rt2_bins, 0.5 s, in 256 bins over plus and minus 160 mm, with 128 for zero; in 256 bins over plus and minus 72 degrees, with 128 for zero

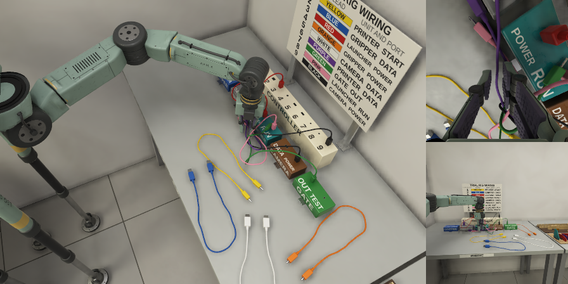R 844 -73 41, 0 1 -100, 89 -45 0, 17. Base. Camera 523 -655 896, 19 54 -82, 94 -33 0

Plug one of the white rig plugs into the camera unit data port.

0 128 128 122 128 128 128 219 128 128 128
